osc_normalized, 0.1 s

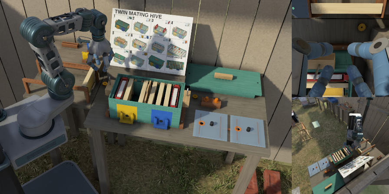R 459 69 207, 0 0 -100, 100 -8 0, 42, tips 0 -31 157, 30 0 158, 0 30 158, -30 0 158. Base. Camera -160 -1023 1223, 45 54 -70, 78 -62 2

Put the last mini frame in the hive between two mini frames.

[-0.058, 0.100, -0.075, 0.000, 0.000, 0.000, 0.47, 0.000, 0.000, 0.000, 0.000, 0.000, 0.000, 0.000, 0.000, 0.000, 0.000, 0.000, 0.000, 0.000, 0.000, 0.000]
